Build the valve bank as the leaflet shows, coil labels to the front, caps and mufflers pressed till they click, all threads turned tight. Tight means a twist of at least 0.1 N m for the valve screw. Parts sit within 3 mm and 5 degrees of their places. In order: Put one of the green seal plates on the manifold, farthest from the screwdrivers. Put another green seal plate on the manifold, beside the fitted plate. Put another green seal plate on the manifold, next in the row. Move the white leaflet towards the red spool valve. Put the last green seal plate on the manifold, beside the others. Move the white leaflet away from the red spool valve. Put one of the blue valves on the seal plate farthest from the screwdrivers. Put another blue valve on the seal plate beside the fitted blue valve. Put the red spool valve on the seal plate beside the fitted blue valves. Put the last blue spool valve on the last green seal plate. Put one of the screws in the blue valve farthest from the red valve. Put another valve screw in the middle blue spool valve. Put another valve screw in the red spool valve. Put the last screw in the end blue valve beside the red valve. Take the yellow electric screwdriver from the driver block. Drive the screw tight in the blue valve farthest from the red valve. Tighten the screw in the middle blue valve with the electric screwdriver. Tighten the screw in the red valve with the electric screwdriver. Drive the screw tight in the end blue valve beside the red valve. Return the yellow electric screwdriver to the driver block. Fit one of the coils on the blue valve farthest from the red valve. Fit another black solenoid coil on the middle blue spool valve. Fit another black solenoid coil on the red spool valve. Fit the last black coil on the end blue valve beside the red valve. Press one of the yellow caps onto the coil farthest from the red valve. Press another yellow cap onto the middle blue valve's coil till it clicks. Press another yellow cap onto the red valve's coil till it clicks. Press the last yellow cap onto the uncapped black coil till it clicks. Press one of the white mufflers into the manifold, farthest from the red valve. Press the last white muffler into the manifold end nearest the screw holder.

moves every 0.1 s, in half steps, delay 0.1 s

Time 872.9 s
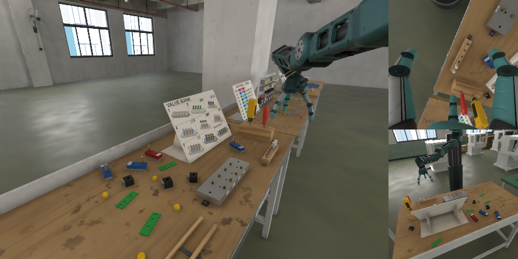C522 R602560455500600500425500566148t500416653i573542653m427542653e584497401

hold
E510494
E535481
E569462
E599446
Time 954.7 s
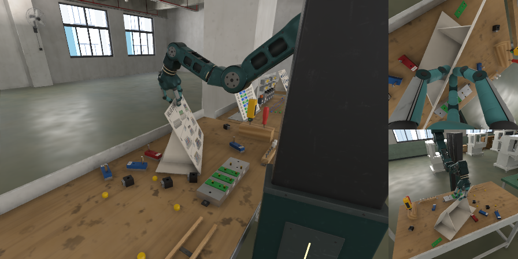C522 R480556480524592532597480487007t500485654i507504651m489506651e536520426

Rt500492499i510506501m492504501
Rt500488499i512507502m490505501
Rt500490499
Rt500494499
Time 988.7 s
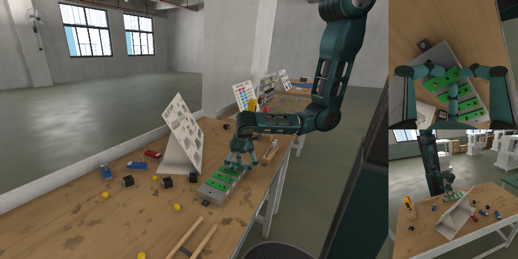C522 R548612428504600501491502400031t500473636i518511635m479512636e610550415

R500502500i501497500m506493495
Ri501497500m506493496
Ri501497500m506493496
Ri501497500m506493496
Ri501497500m506493495
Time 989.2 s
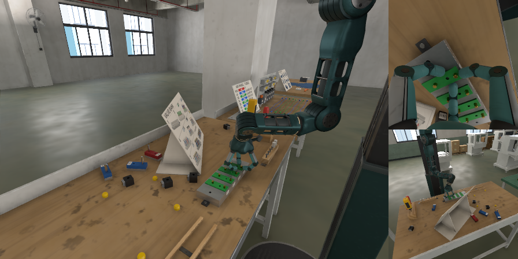C522 R548613428504600501491502400031t500473636i518511636m479512636e609550415

Rt500503499i501498500m503496498
Rt500501500m500499500
Rt500499500i501501500m499500500
Rt500498500i502501500m498501500
Rt500497500i503502500m497501500
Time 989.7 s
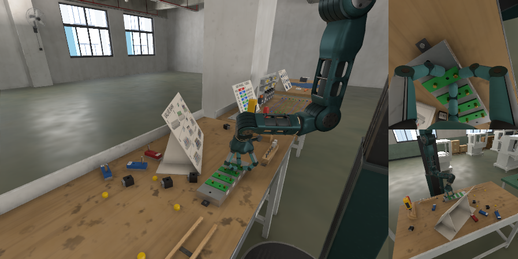C522 R548613428504600502491502400031t500473637i518511636m479512636e609550415

Rt500494500i508505500m494504500
Rt500495501i509505502m494504501
hold
Rm496502502
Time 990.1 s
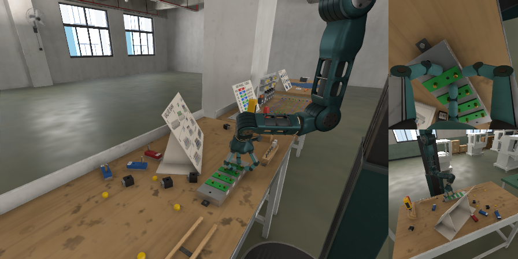C522 R548613428504600502491502400044t500468637i525515636m474515636e609550415

hold
R500494500m497502502
R498480499
R500458500
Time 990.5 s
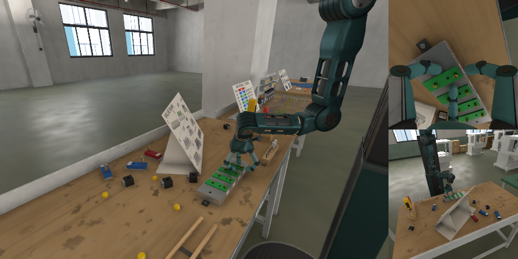C522 R548612428504600501491502400050t500466638i529516638m471516638e610550415

R500436500m500500499
R500430500498500503500
R500442500498500506500
R502462501498500506500m501500500
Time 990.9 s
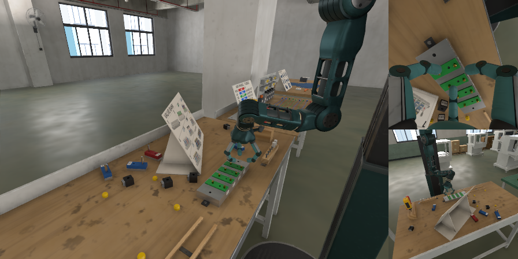C522 R548600428502600501491501400050t500467638i529516638m471517638e610550415

hold
R500496500
hold
hold
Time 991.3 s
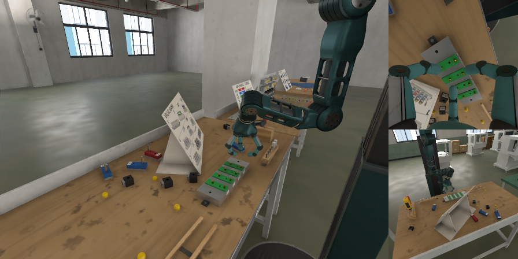C522 R548595428500600500491500400050t500467638i529516638m471517638e611550415

Rt500499502i502501502m499501502
Rt500489509i510506509m490506509
Rt500473514i526515515m475515515
Rt500462513i535520513m465520513
Rt500466506i530517506m470517506
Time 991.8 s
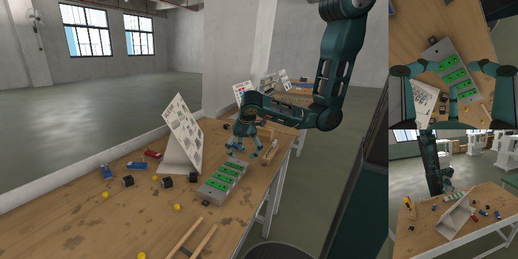C522 R548595428500600500491500400076t500454648i540523648m460523648e611550415

Rt500479501i518511500m481511500
Rt500488498i509505498m491505498
hold
hold
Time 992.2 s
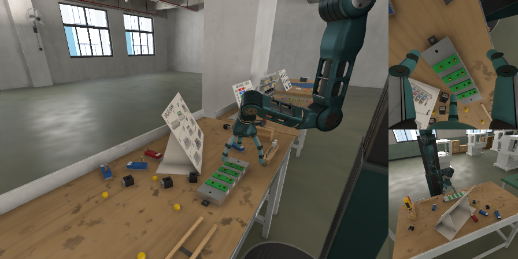C522 R548595428500600500491500400147t500419654i571541653m429541653e611550415

hold
B501500502
B504500511
B509500526
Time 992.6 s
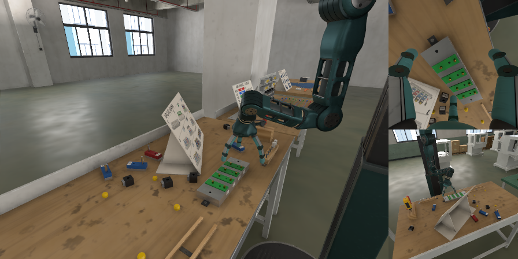C522 R548595428500600500491500400148t500416652i573542652m427542652e611550415

B514501541
B518501553
B522501562
B525502568
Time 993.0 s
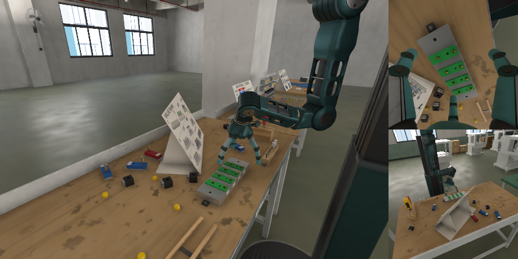C522 R541595423500600500502500400148t500416652i573542652m427542652e605550417

R499500499 B526502573
B525502572
B524502567
R502500499 B522501560
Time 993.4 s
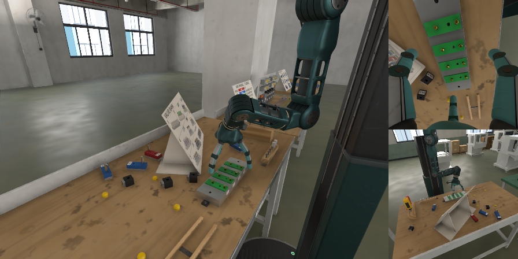C522 R529595411500600500523500403148t500416652i573542652m427542652e593550419

B518501551
B514501539
B509500525
B504500510
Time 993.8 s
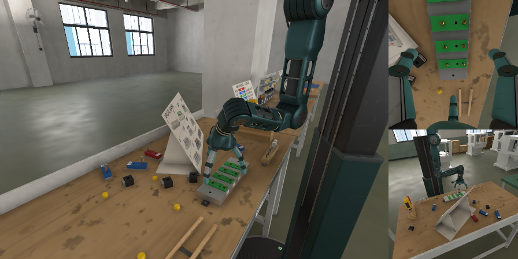C522 R521595401500600500538500408148t500416652i573542652m427542652e584550418

hold
hold
R501500502
hold
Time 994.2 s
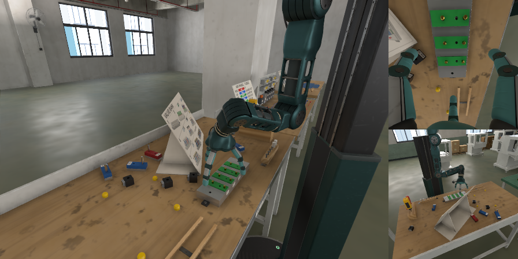C522 R521595400500600500540500408148t500416652i573542652m427542652e583550418

hold
hold
hold
hold
